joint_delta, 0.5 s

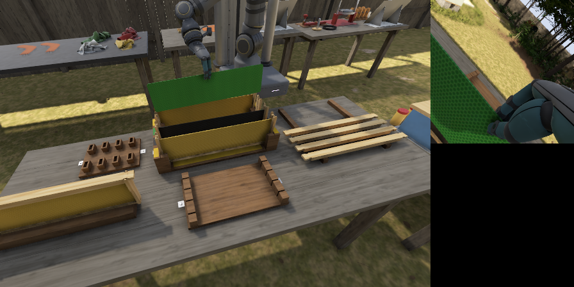R joints -38 11 -112 121 59 72 -105, 290 -253 299, 12 7 -99, 98 12 13, 0, tips 14 35 105, 17 46 106, 4 44 105. Torso joints 577. Base. Camera 971 -385 613, -71 16 -69, 25 97 -3

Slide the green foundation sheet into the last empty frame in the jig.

R512462532519485452489500t502511496i500494498m500497498 B500500500
